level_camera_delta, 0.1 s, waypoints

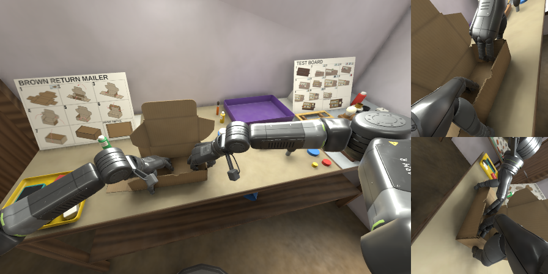R -1 498 363, 4 95 30, -100 4 -3, 26, tips 15 30 123, 23 71 125, 6 71 125, -10 41 61, -21 40 56. L -155 523 317, 6 100 -4, -46 -1 -89, 96, tips 16 7 123, 21 -105 124, 4 -107 125, -13 -106 122, -28 -104 102. Base. Camera 541, 1 69 73, 100 -2 0

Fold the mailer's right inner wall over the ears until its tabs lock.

R502503502499500500486t501501500i499492499m500494499r499500499l500500500 L498516492492501502488t500500500i500500500m502516503r500500500l500502501 B500500500
